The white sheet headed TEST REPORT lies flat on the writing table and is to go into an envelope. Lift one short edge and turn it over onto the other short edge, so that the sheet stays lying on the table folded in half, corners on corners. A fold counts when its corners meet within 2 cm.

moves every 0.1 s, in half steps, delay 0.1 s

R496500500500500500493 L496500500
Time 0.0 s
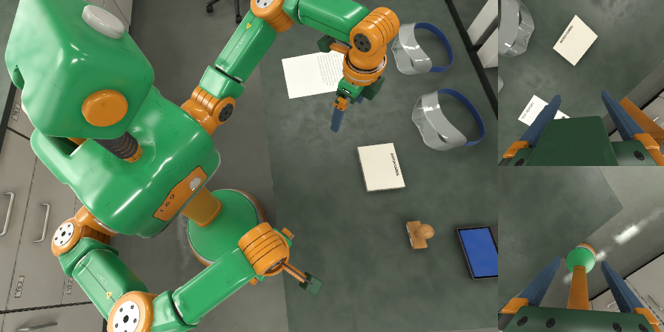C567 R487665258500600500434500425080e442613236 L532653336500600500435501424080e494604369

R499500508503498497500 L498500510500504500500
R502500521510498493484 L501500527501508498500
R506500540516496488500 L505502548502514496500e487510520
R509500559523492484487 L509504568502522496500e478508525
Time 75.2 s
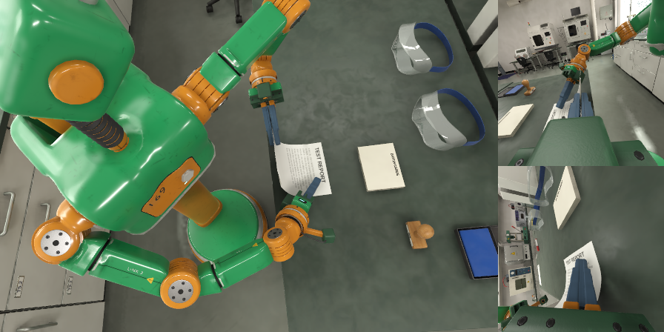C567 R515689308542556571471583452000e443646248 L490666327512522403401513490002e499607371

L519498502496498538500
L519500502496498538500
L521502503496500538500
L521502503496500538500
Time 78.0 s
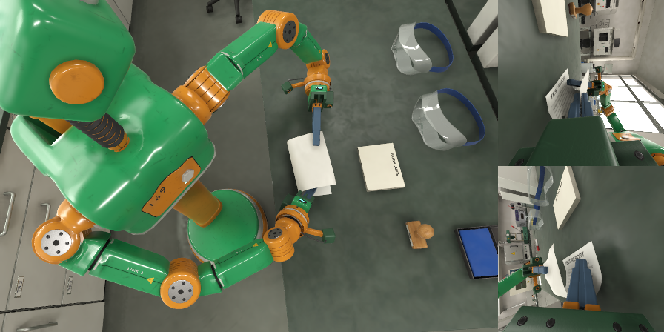C567 R515689308542556571471583452000e443647248 L515677330489515402503401484002e495626376

hold
L496498498
L495496498
hold
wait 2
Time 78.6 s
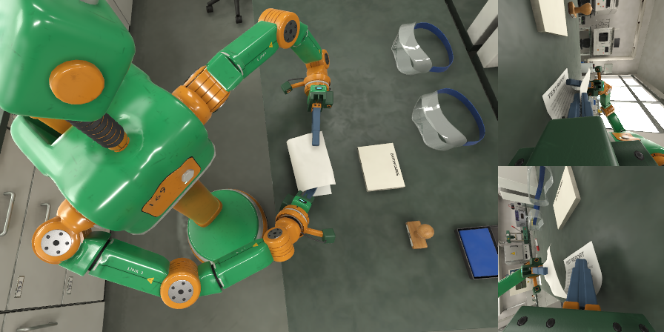C567 R515689308542556571471583452000e443647248 L514676330489515402503401484002e495625376

R496494500
R498484495
R503476469
R505472439
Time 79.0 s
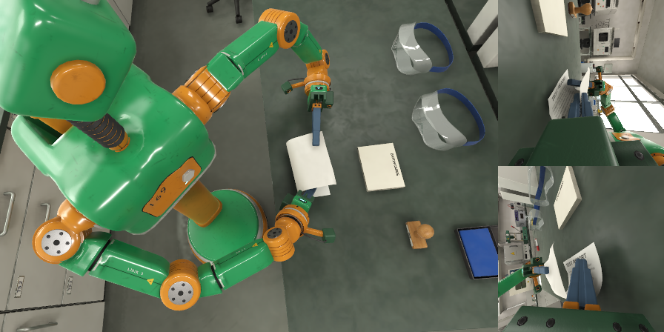C567 R516688307542557571471582451000e443646247 L515677330489515402503401485002e495625376

R504462432
R503446444
R499430473
R494424504
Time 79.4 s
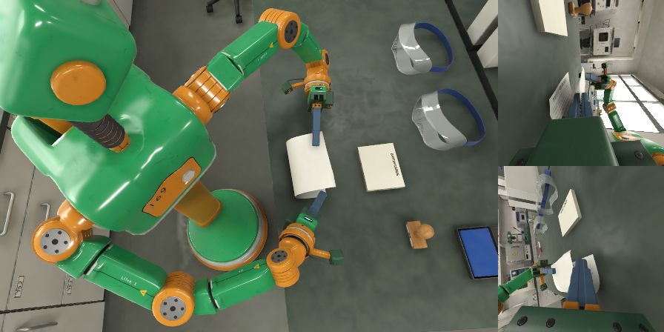C567 R517680295542557571471582451000e442641241 L515676329489515402503401484002e495625376

R489436534
R486454560
R486476575
R485494579e518486523
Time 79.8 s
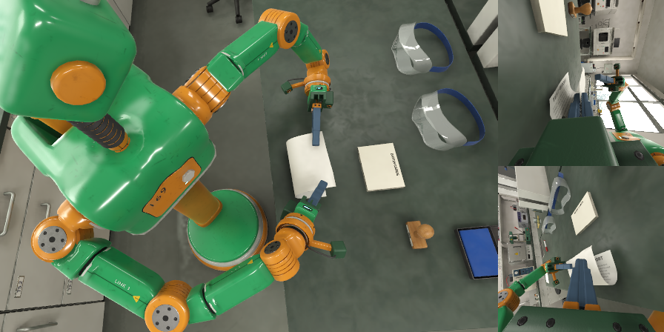C567 R516667301542557570470582451000e444635239 L515676330489515402503401485002e495625376

R486504566
R488508545500498500500
R492506523
R495504506
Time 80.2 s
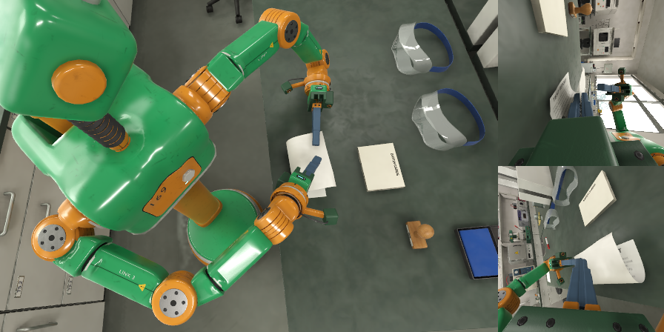C567 R515667314542557570471582451000e447633243 L515677330489515402503401485002e495625376

hold
hold
R497514501
R497528501
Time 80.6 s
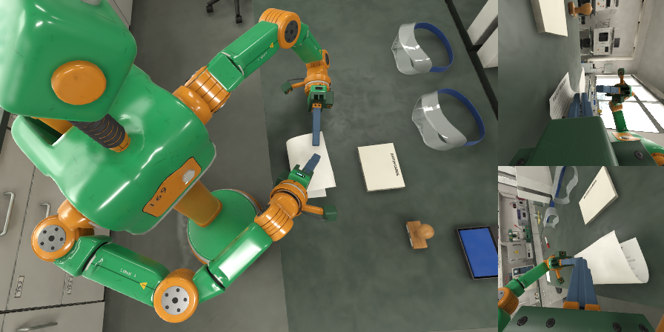C567 R514667315542557571471582451000e447633244 L515677329489515402503401484002e495625376

R497534501
R496534498
R495528498 L495500498502502501500
R493522497 L495502498504504502500
